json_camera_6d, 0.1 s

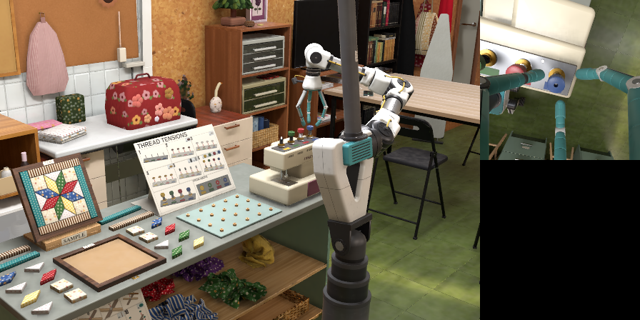R 296 -159 2530, -2 94 33, 85 -15 50, 50, tips 0 -31 199, 28 16 199, -27 16 199. Base. Camera 1717, 1 -95 -32
{"arm": {"position": [0.296, -0.159, 2.530], "rotation": [-0.520, -0.292, 0.802, 0.854, -0.152, 0.498], "gripper": 0.050, "thumb": [0.000, -0.031, 0.199], "index": [0.028, 0.016, 0.199], "middle": [-0.027, 0.016, 0.199]}, "base": [0.000, 0.000, 0.000]}

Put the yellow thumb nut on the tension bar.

{"arm": {"position": [0.290, -0.181, 2.571], "rotation": [-0.617, -0.345, 0.708, 0.783, -0.177, 0.596], "gripper": 0.050, "thumb": [0.000, -0.031, 0.199], "index": [0.028, 0.016, 0.199], "middle": [-0.027, 0.016, 0.199]}, "base": [0.000, 0.000, 0.000]}
